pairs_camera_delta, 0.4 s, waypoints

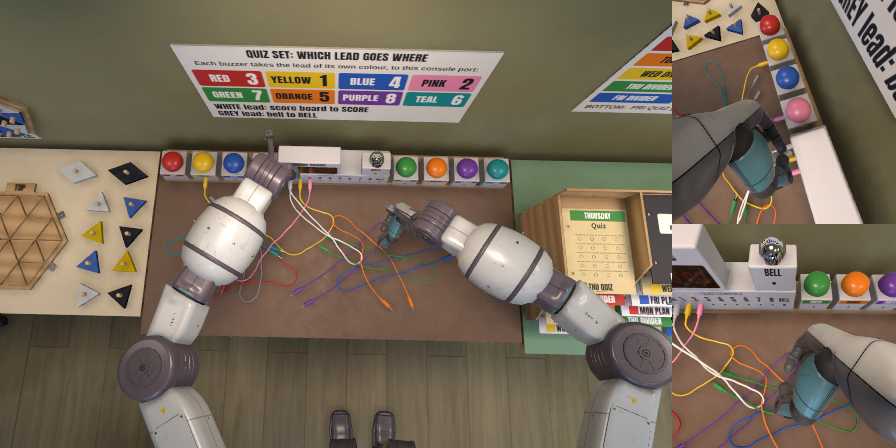R 130 34 1158, -50 55 67, 28 -63 72, 10, tips 24 37 133, 26 80 136, 9 54 92. L -131 -130 1149, 54 -11 83, 81 -18 -55, 0, tips 24 -44 133, 27 -68 137, 9 -56 78. Base. Camera 1236, 1 -22 -98

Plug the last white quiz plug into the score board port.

R: position x=+0 y=+0 z=+1 grip=+1 thumb thumb_x=+0 thumb_y=-1 thumb_z=+0 middle middle_x=+0 middle_y=+0 middle_z=+0 | L: position x=+0 y=-7 z=+2 rotation rx=-0.3 ry=+0.4 rz=+0.3 grip=+1 thumb thumb_x=+4 thumb_y=-20 thumb_z=-11 index index_x=+4 index_y=+20 index_z=-13 middle middle_x=+0 middle_y=+0 middle_z=+0 | base forward=+0 left=+0 turn_left=-0.1
